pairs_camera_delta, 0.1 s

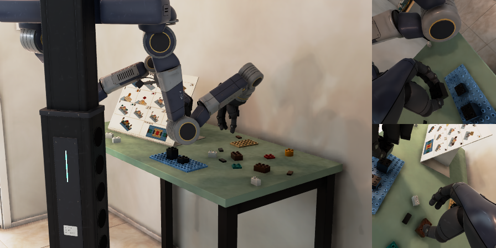R 152 14 2101, 0 97 24, -48 -21 85, 41, tips 15 19 124, 24 74 125, 6 75 125, -10 40 66, -21 39 59. L -20 2 2069, 14 92 37, -66 -19 73, 25, tips 14 -25 124, 23 -65 125, 7 -65 126, -10 -43 56, -22 -42 50. Base. Camera 1413, -1 -97 -24

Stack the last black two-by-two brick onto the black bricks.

R: position x=+0 y=+0 z=+0 grip=-1 thumb thumb_x=+0 thumb_y=-1 thumb_z=+0 index index_x=+0 index_y=+1 index_z=+0 middle middle_x=+0 middle_y=+1 middle_z=+0 ring ring_x=+0 ring_y=+0 ring_z=+0 little little_x=+0 little_y=+0 little_z=-1 | L: position x=+7 y=+47 z=+0 rotation rx=+0.0 ry=+1.1 rz=-0.2 grip=-15 thumb thumb_x=+4 thumb_y=-35 thumb_z=-13 index index_x=-2 index_y=+19 index_z=-7 middle middle_x=-1 middle_y=+17 middle_z=-7 ring ring_x=+0 ring_y=+0 ring_z=+0 little little_x=+0 little_y=+0 little_z=+0 | base forward=+0 left=+0 turn_left=+0.0
